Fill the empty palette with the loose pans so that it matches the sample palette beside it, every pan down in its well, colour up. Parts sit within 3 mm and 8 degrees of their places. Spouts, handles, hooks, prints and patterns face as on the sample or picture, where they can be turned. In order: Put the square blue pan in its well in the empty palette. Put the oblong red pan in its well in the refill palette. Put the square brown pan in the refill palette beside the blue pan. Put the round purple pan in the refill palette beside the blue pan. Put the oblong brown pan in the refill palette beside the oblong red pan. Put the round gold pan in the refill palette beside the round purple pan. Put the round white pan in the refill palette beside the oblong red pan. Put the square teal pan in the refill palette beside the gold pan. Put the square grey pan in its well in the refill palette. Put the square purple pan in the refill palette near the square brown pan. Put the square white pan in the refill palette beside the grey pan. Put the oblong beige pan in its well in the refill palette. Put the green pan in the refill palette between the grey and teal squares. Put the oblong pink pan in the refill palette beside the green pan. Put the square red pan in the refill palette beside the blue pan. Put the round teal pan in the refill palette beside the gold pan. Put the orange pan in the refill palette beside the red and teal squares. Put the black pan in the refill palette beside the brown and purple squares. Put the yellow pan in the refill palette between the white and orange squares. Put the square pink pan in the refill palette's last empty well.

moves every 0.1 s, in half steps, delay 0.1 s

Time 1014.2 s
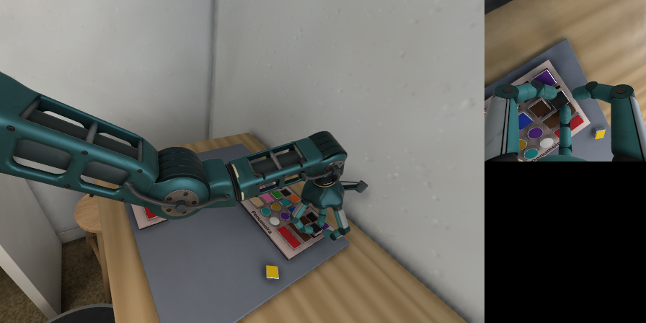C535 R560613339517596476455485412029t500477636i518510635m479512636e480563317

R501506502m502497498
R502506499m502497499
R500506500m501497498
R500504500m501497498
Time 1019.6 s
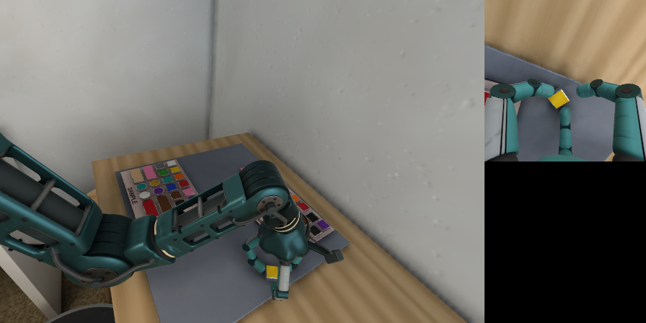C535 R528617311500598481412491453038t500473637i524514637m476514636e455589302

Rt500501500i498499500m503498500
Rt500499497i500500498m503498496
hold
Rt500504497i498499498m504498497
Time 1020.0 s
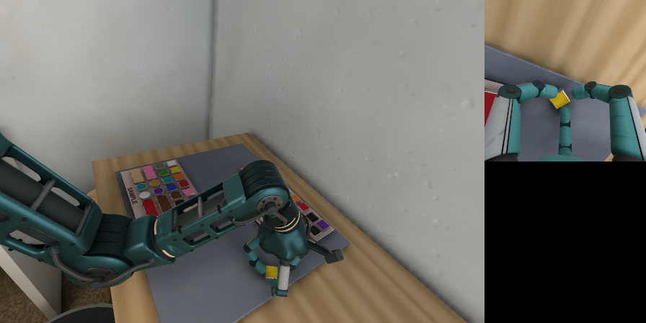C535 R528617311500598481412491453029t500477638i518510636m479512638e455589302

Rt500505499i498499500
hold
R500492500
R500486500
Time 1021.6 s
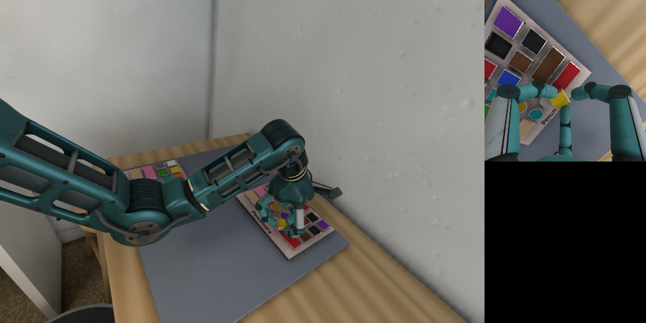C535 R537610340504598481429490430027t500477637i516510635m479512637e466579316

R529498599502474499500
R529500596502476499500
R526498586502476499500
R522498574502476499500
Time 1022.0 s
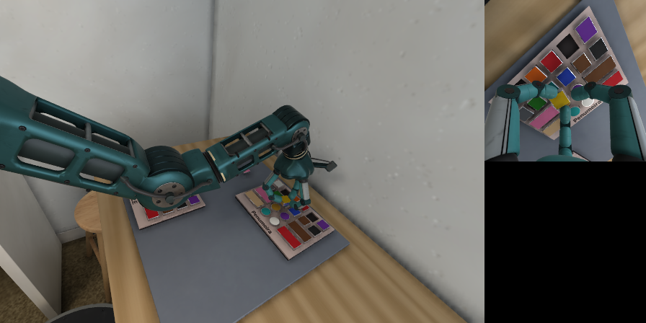C535 R543610362508598482443490418027t500477637i516510635m479512637e472567326

R516498553502482499500
R510500533502488499500
R505510514
R502520503
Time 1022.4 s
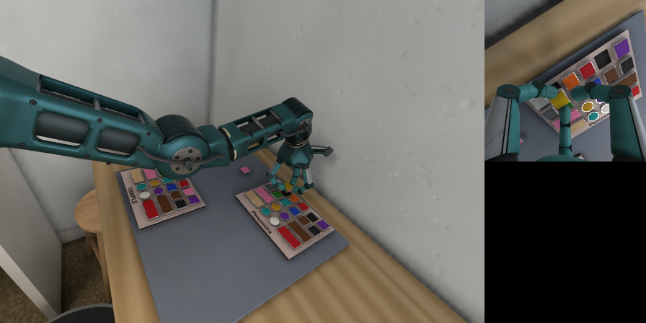C535 R547610374510598483455490411027t500477637i516510635m479512637e477557333

R500520500
R500512500
hold
hold
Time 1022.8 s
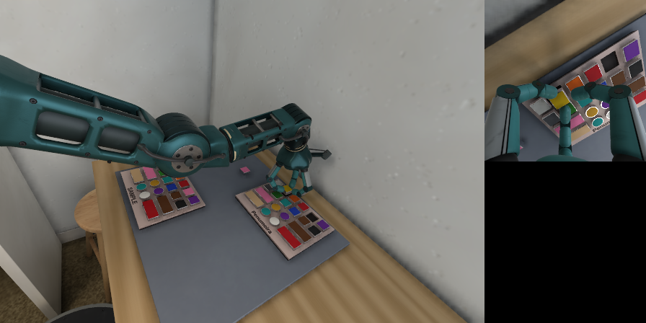C535 R547614374510598484455490411027t500477637i516510635m479512637e477557333

hold
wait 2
R501502502500496500500
R502502503502492499500
R501502502
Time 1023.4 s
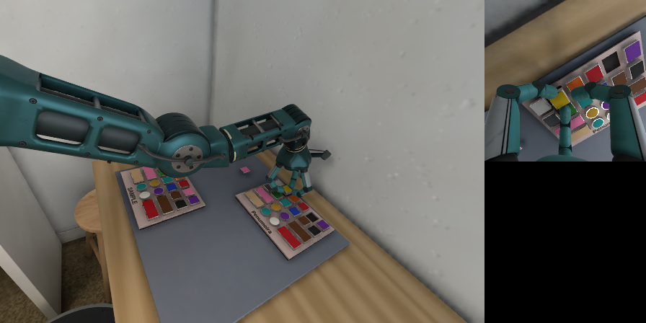C535 R547614374511598484457490410027t500477637i516510635m479512637e477557333

R500502500500498500500
R500504500
R500504500
R500504500
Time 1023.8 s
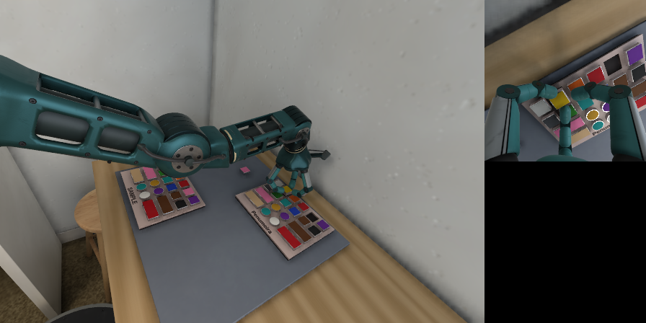C535 R547615375511598485459491409027t500477637i516510635m479512637e477557333

R500504500
hold
hold
hold
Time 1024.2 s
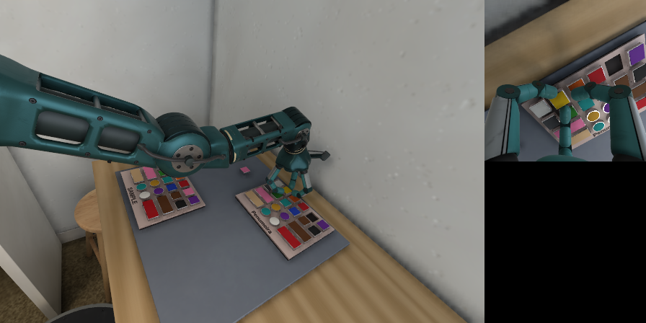C535 R547615375511598485459491409027t500477637i516510635m479512637e477556333

Rt500502499m502499499
Rt500501500m501500500
Rt500499500i501501500m499501500
R500500500t500498500i502501500m498501500
R500496500t500498500
R500490500t500498500m498501500
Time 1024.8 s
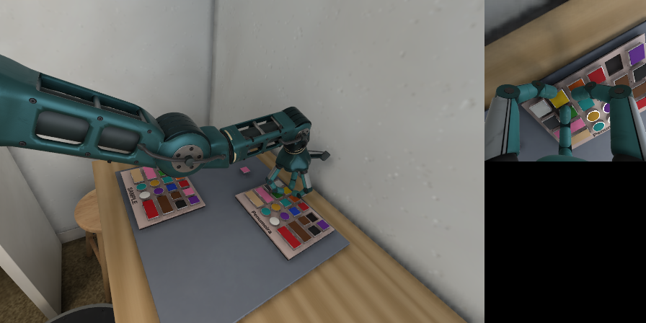C535 R547615375511598485459491409029t500477637i517510635m478512637e477556333

R500486500i503502500
R500486500t500500499i503502501m501499500
R500490500
hold
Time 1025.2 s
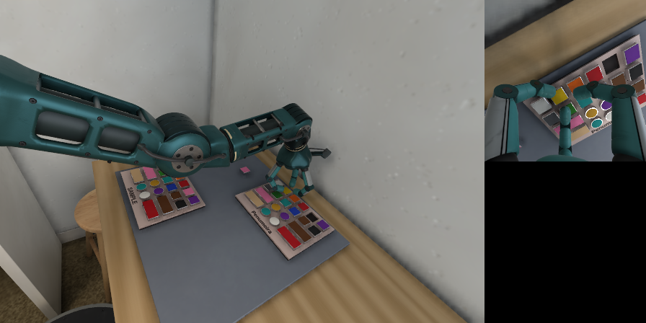C535 R547613375511598485459491409033t500475637i520512635m477513637e477556333

hold
R492500506499500498500t500497500i503502500m498501500
R483500513498502497500m497502500
R466500524496502498500t500497500i503502500
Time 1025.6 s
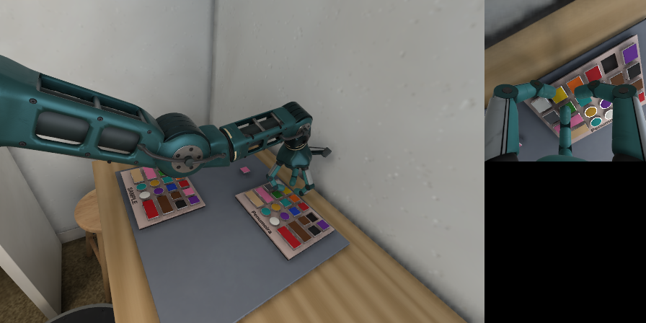C535 R547612375512598485458491410034t500475637i522512636m478513637e476557333

R451500535496502498500
R439500545496502498500
R429500549495502496500
R426500552495502496500
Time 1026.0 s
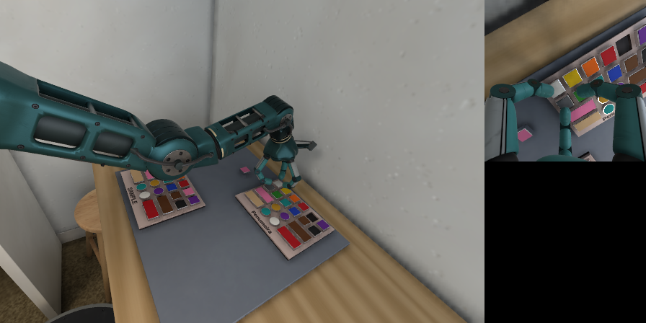C535 R537612382513597482457489410040t500472637i524514636m475514637e470563337

R428500551495502496500
R434500546494502499500
R442500540494502499500
R459500529496502498500
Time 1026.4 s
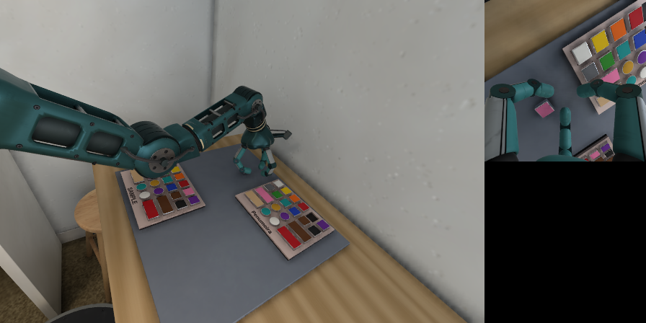C535 R522612392515596478455487412040t500472637i525514636m475514637e460567343

R476502518
R490506507
R498508501
hold
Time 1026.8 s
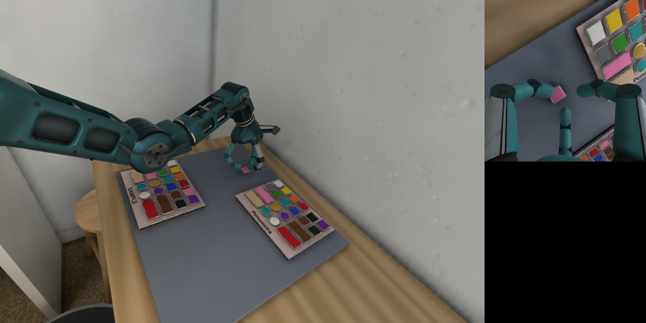C535 R516613397516596476454486412040t500472637i525514636m475514637e457567346

hold
hold
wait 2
R500510500
R500520503
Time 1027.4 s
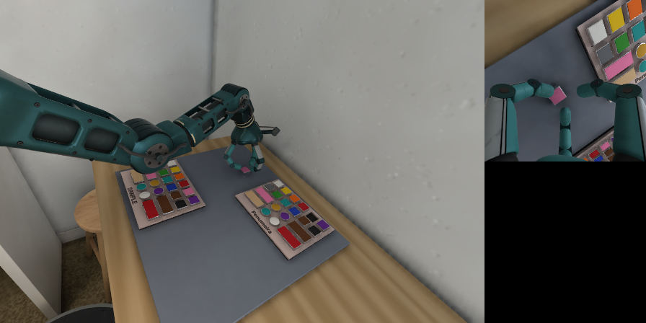C535 R516613397516596476454486412040t500472637i525514636m475514637e457567346

R498518501
R500508500
R500502500
hold
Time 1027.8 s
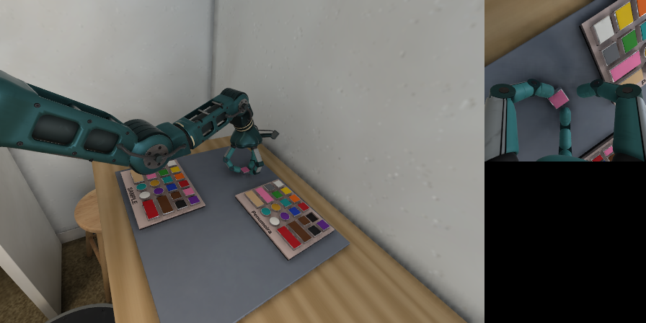C535 R516617397516596476454485412040t500472637i525514636m475514637e456568345

hold
R500500500499502498500t500504500i498499500m503498500
Rt500510500i493496500m508496500
R500500500500500500500t500513500i490494500m511494500
Rt500507500i493496500m507496500
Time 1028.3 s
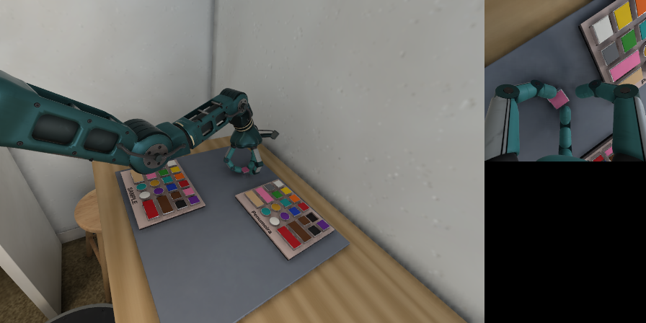C535 R516617397516596475454485413031t500477637i521512636m479512637e456568346

Rt500499497i500500498m503498496
Rm504498495
Ri503502499
R500498500m502499498
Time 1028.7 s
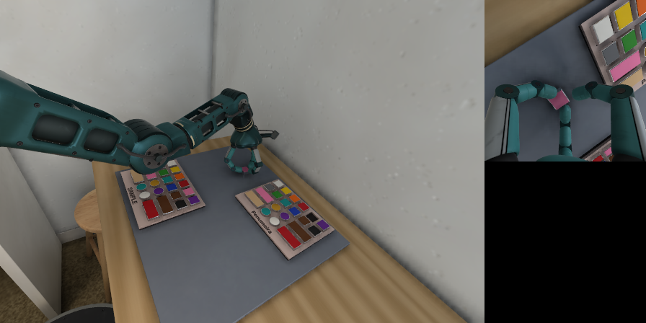C535 R516617397516596476454485412029t500476636i518511635m480512637e456568346

R500492500
R500486500
R500478500t500503499i499499500m502499499
R502474499
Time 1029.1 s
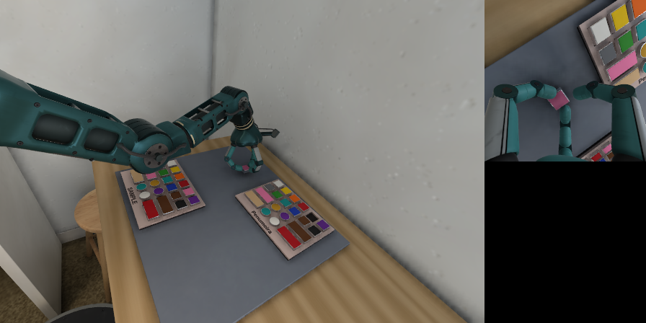C535 R516615397516596476454485412030t500476636i519511635m480512636e456567346

R507476492
R518482484
R533490467
R549494452
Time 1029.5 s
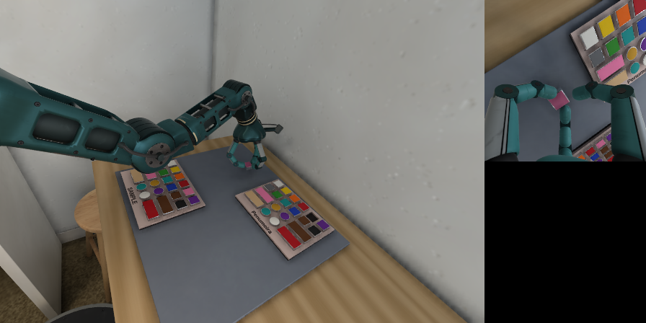C535 R518610395516596476454485412029t500476636i518510635m479512636e458567345

R560500441
R569500432
R570500431500498500500
R572500429
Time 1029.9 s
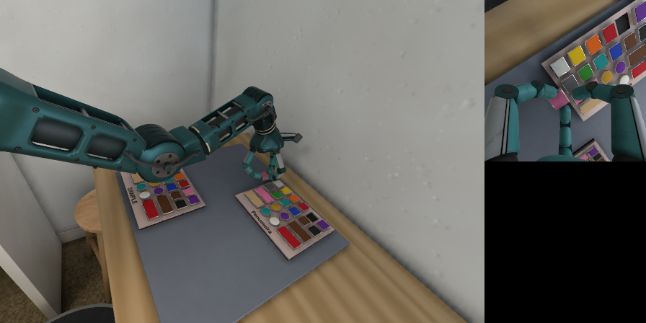C535 R532610382516596476454485412029t500476636i518510635m479512636e464566339

R572500429
R572498429
R573498431
R572498432
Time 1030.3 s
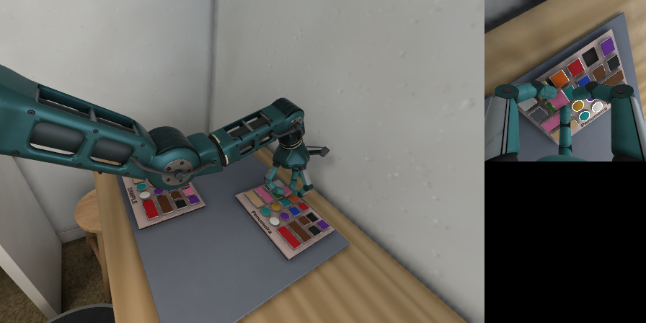C535 R547610366516596476455485412029t500476636i518510635m479512636e473563332

R564500438m503497498
R554500446
R538498461
R523500477
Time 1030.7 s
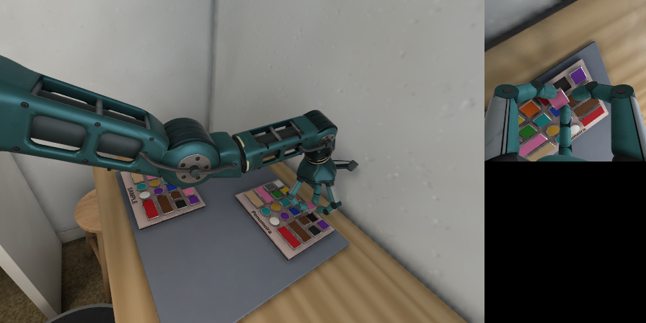C535 R560610354516596476455485412029t500476636i518510635m479512636e482555326

R511510491
R503520498
R500518500
R500512500m503497498
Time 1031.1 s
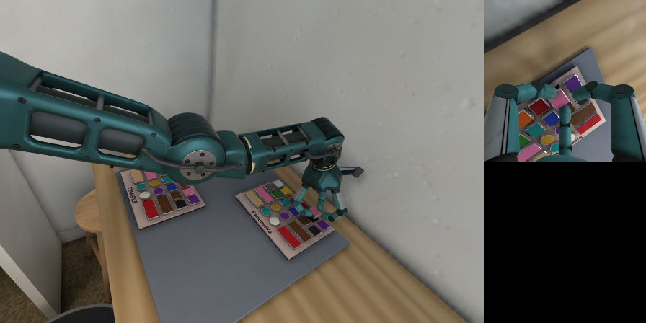C535 R562612352516596476455485412029t500476636i518510635m479512636e484552324

Rm503497498
Rm503497498
Rm503497498
Rm503497498
Rm503497498
Rm503497498
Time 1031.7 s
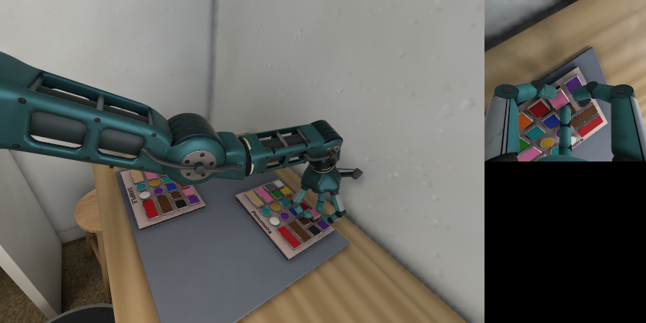C535 R562613352516596476455485412029t500476636i518510635m479512636e484552324

Rm503497498
Rm502497498
R500500500500498500500m502497498
R501502502500496500500m502497498
R501504502502496499500t500502500m502497499
R500506503m502497499
R498508501500498500500m502497498
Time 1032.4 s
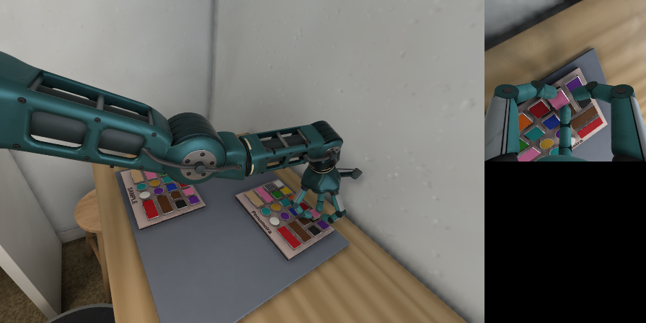C535 R562614352517596476456486411029t500476636i518510635m479512636e484552324

R500504500m502497498
R500502500t500502498m502497498
Rm502497499
Rm502497499
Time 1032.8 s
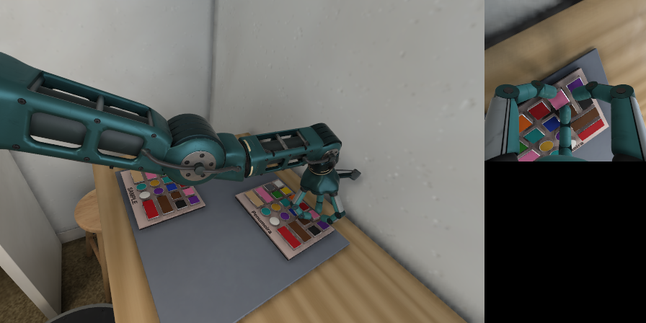C535 R562615352518596476457486411029t500476637i518510635m479512636e484552324

Rt500502499m502497499
Rm502497499
Rm502497499
Rm502497499
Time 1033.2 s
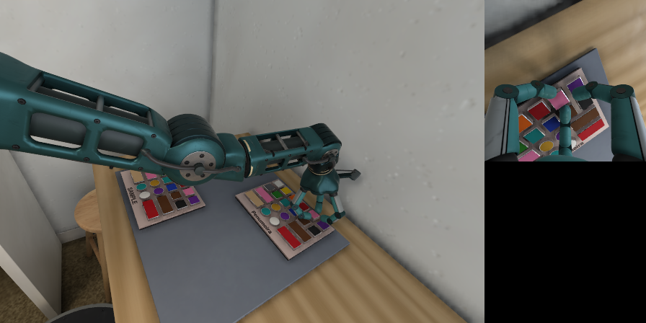C535 R562615352517596477457486411029t500476637i518510635m480512636e484552324

Rm501498499
Rt500501500m500499500
Rt500499500m499500500
Ri501501500m499501500
Rt500499500
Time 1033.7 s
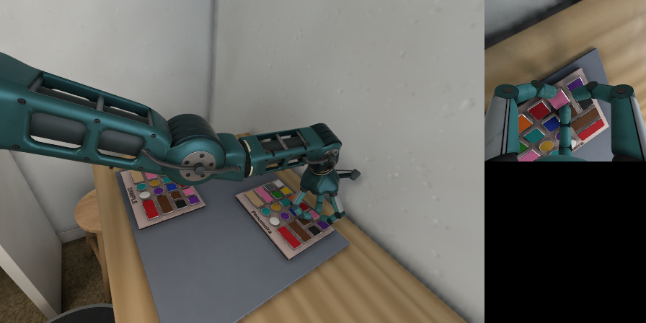C535 R562615352517596477457486411029t500476637i518510635m480512636e484552324

R500496500t500499500
R500490500
R500486500i501501501
R500486500i502501501
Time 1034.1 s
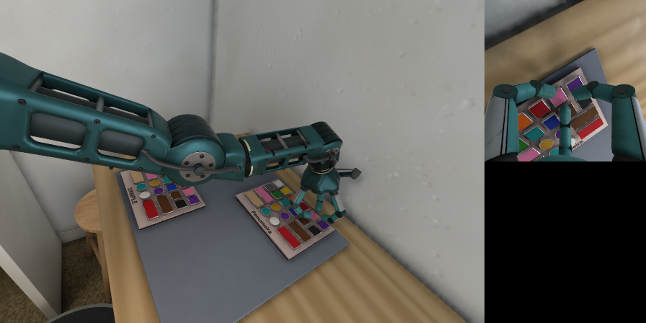C535 R562614352517596477457486411031t500475637i519511635m479512636e484552324

R500492500
hold
Rt500501500
hold
R500498500i501500501
hold
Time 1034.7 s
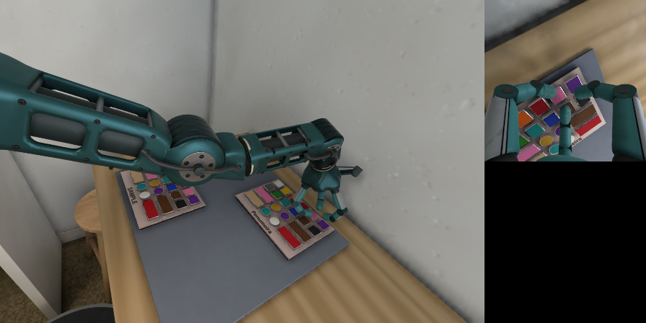C535 R562612352517596476457486411032t500475637i521512636m479512636e484553324

R500498497t500497500i503502501m498501501
R500492490500504500500t500496500i503502500m497502500
R500484477500506500500
R500480454500510500500
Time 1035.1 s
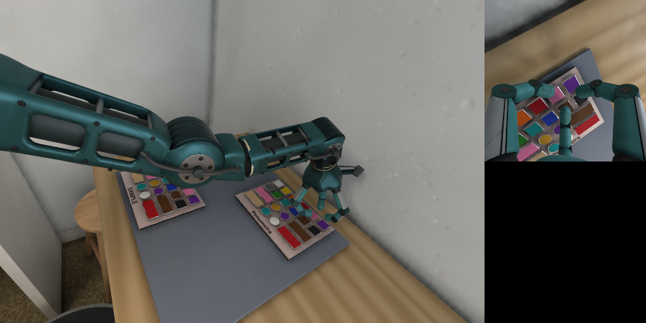C535 R562611351517596476456486411038t500472637i523514637m477513637e484553324

R500478434500512500500
R499472417500514500500
R502464408500516500500
R501460403498516501500
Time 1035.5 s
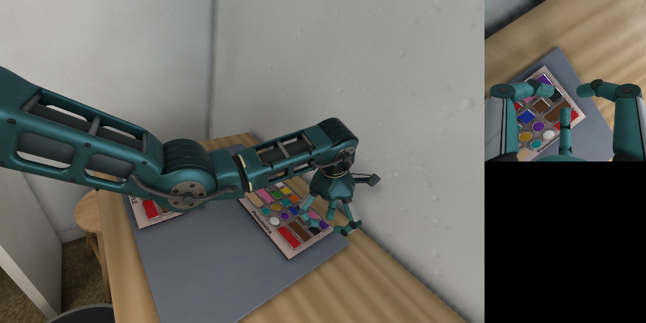C535 R562605336515596475448487416040t500472637i524514636m476514636e482560317

R500460404498514501500
R501464413500514500500
R501468426500514500500
R500478447498512501500
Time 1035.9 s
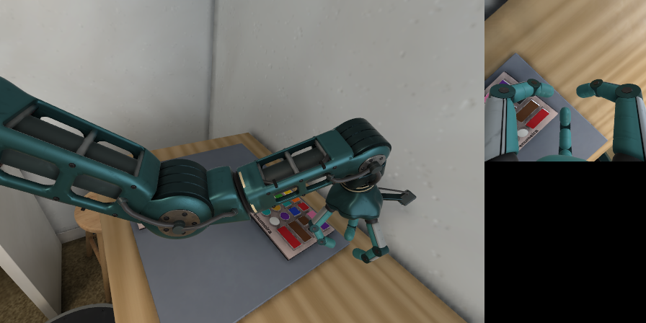C535 R562597316513596474439487422040t500472637i524514636m476514636e483562308

R501486469498508501500
R500494487
hold
R500500500
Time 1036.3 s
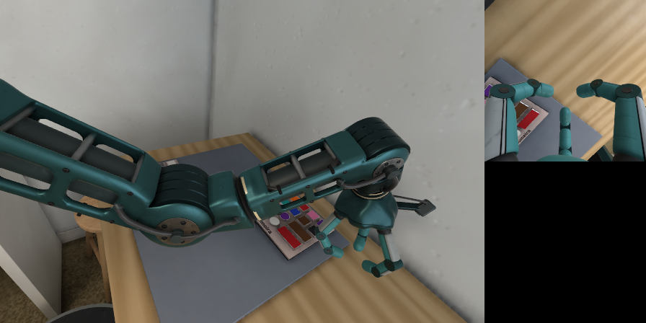C535 R562595311511596473435486425040t500472637i524514636m476514636e484562304

hold
hold
hold
hold
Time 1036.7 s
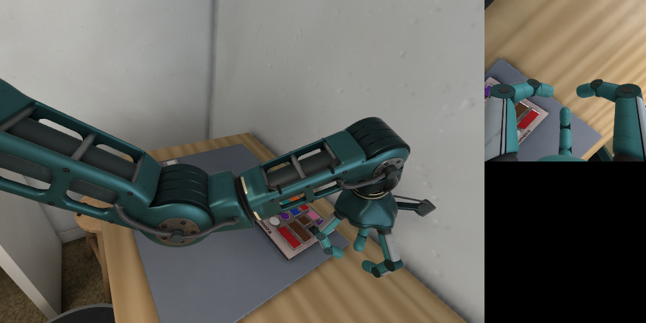C535 R562595310511596473435486425040t500472637i524514636m476514636e484562304

hold
hold
hold
hold
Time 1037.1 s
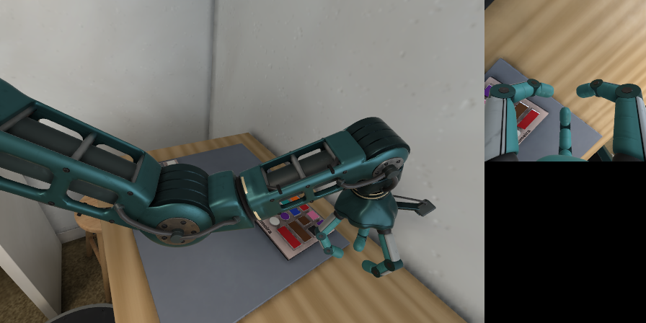C535 R562595311511596473435486425040t500472637i524514636m476514636e484562304

done
